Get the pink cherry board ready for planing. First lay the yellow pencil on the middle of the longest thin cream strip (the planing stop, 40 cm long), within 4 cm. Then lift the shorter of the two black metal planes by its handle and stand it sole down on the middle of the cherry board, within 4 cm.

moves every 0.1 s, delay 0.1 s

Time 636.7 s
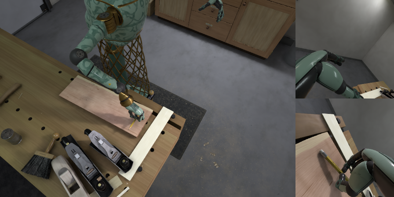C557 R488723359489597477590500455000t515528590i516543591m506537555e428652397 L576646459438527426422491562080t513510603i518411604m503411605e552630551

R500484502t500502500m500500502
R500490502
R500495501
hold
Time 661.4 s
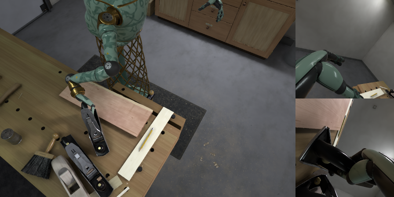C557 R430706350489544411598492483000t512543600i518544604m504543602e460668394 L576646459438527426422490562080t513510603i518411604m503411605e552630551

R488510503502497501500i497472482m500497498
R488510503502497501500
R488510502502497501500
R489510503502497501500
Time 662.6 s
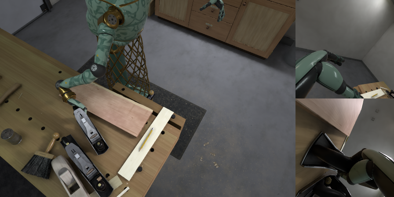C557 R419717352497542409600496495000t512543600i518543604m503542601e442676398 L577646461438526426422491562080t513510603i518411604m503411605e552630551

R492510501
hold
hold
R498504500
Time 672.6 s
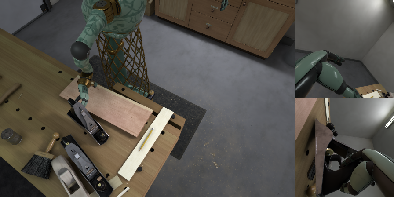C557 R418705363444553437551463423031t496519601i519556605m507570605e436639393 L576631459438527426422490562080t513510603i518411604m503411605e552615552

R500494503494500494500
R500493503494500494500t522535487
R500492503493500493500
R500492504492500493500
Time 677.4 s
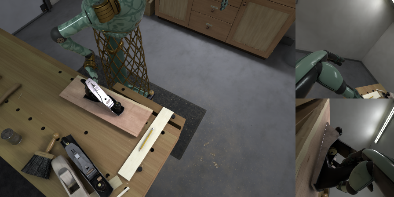C557 R425714398467554422569458441032t505518603i520558605m504568605e402652430 L576631459438527426422491562080t513510603i518411604m503411605e552615551

R500503503499496502500t509535486i497478491
R500502503499497502500
R500502503
R500502503500498501500t508534487
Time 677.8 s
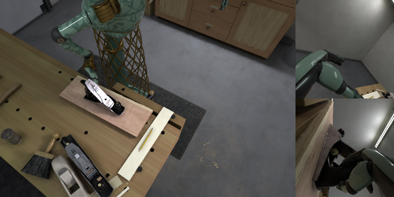C557 R425715397468552421572459444032t505519603i520558605m503569605e402652430 L576631460438527426422491562080t513510603i518411604m503411605e552615551

hold
hold
hold
R500503503502499503500t505524493i497484495m501491498
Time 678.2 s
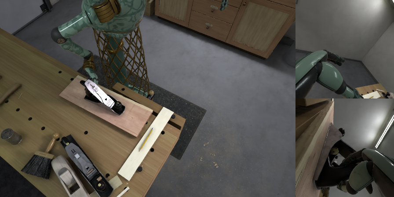C557 R425715397468552421572460444031t504520603i521558605m504569606e402652430 L576631459438527426422490562080t513510603i518411604m503411605e552615551

Rt502507499i499495499m500497500
Rt502498500i500501500m500501500
R499501503t503496500i501502500m499503500
R499501503t502496500i501503500m500504499
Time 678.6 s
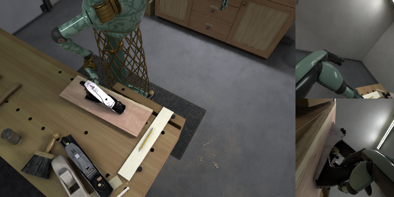C557 R425715397467553422574462444035t502518602i520560605m504571606e402652429 L576631460438527426422490562080t513510603i518411604m503411605e552615551

Rt503495500i500505500m500504499
Rt505485501i499515500m500513499
Rt506486502i498514500m500515499
Rt506490502i498510500m500515499
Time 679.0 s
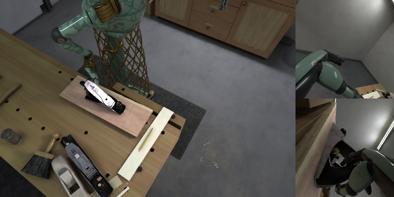C557 R425716398467553422574463444057t507506603i520572606m504580606e402652429 L576631459438527426422491562080t513510603i518411604m503411605e552615550

Rt505496501m499512498
Ri499501500m499509498
Rt502500500
Ri499500500
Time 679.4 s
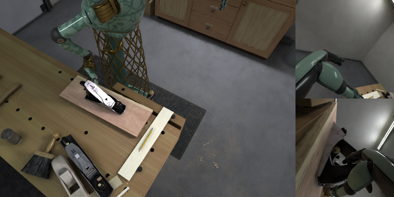C557 R425716398467553422574463444066t512502604i518576605m504586606e402652429 L575630459438527426422491562080t513510603i518411604m503411605e552615550

Rm498505498
R502499501
R501500502502499502500m498504498 L501501501
R500501504503498504500
R501501509505496504500m499503498
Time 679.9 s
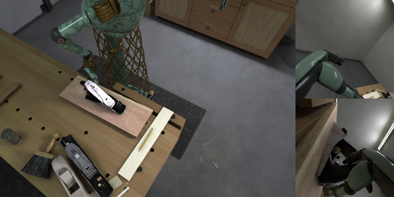C557 R424716398467554422576466444066t513503604i518575605m503587605e402651429 L575630460438527426422491562080t513510603i518411604m503411605e552615551

R503501514506494504500m499501499
R506500518506493503500m500498500
R508496522506492501500m501494501e497491501
R509488526507491500500m501491502e498487497
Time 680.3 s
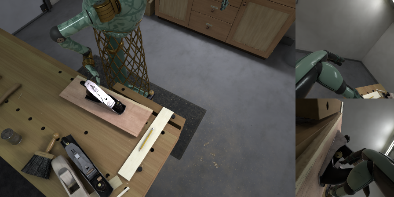C557 R427716405471559424582474449067t513503604i518575605m502588604e401648428 L576631459438527426422490562080t513510603i518411604m503411605e552615550

R509482527507490499500m501491501e500484491
R508481525507490498500m500492501
R507482522507491498500
R505487515505494499500m500497500
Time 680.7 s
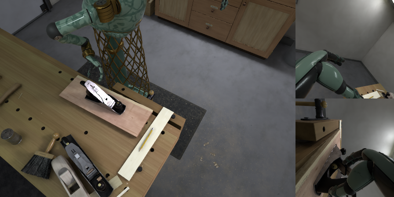C557 R431708416483568428588478459062t513503604i518575605m503578605e402641423 L576631460438527426422491562080t513510603i518411604m503411605e552615550

R502493509502496499500
R500497505
hold
R499501500500500500500
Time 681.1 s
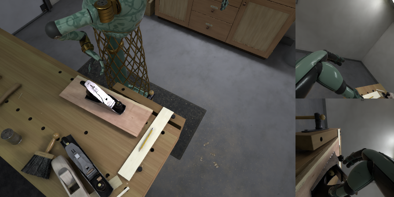C557 R433705420487570430590479462061t513503604i518575605m503576605e402640423 L576631459438527426422491562080t513510603i518411604m503411605e552615550

hold
hold
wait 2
R499502500
hold
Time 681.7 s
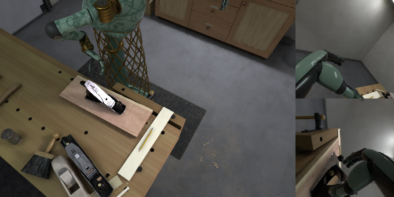C557 R433705419487570430590479462061t513503604i518575605m503576605e402640422 L576631459438527426422491562080t513510603i518411604m503411605e552615550

R499502500
hold
R499501501
hold
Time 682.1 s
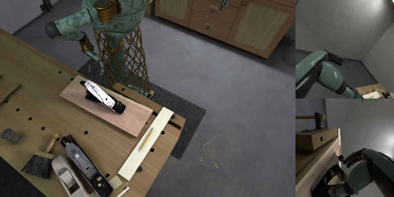C557 R433705419487570430590479463061t513503604i518575605m503576605e402640422 L576631460438527426422491562080t513510603i518411604m503411605e552615550

hold
hold
hold
hold
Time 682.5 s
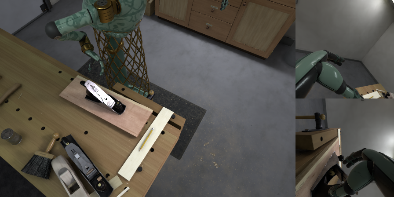C557 R433705419487570430590479462061t513503604i518575605m503576605e402640422 L576631460438527426422491562080t513510603i518411604m503411605e552615550

hold
hold
hold
hold
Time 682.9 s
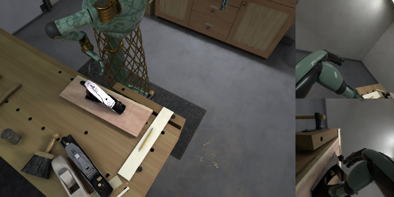C557 R433705419487570430590479462061t513503604i518575605m503576605e402640422 L576631460438527426422491562080t513510603i518411604m503411605e552615550

done
